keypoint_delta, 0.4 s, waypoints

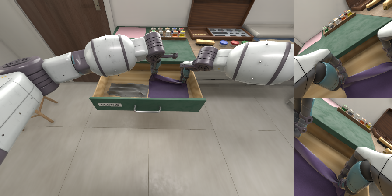R 242 496 548, -1 100 0, 2 0 100, 0, tips 21 45 153, 29 61 154, 4 58 153. L 49 443 549, 0 100 -1, -2 -1 -100, 0, tips 22 -66 147, 33 -72 154, 6 -69 151. Base. Camera 1223, 0 79 62, 100 0 0

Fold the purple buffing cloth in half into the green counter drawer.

R500501492t505537483i499475487m503490494 L499506478t504481489i497522490m500503498 B500500500
